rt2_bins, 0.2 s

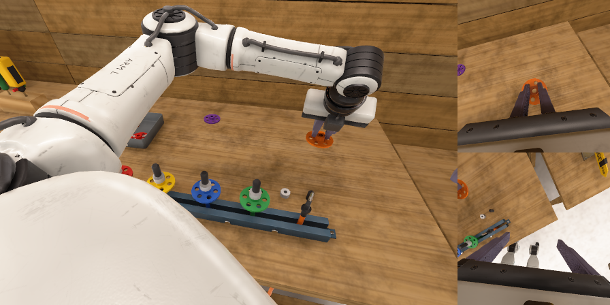R 503 -70 293, 0 0 -100, 0 -100 0, 128. L 619 247 168, 48 27 -83, 49 -87 1, 22. Base. Head 49 42. Camera 125 63 512, 49 56 -67, 75 -66 0

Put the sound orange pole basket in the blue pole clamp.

0 128 128 128 128 128 128 0 96 111 131 128 128 128 255 128 128 128 128 128
